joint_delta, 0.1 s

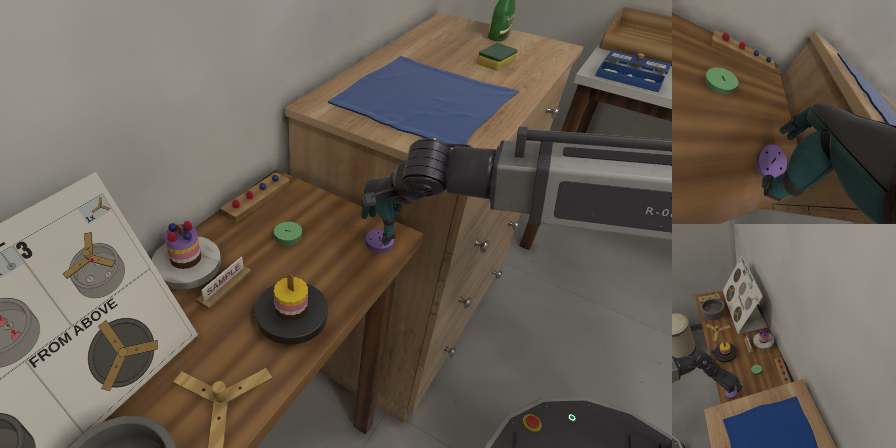R joints 2 81 35 -31 -59 60, 640 -88 854, 0 1 -100, 64 -77 -1, 66, tips 15 7 122, 24 88 123, 7 88 123, -9 31 78, -18 32 70. Torso joints 635. Base. Camera 486 648 1495, 23 -72 -65, -94 -33 3

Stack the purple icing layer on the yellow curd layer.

R511492497497514491500t500500500i500501500m500501500r500499499l500501500 B500500500
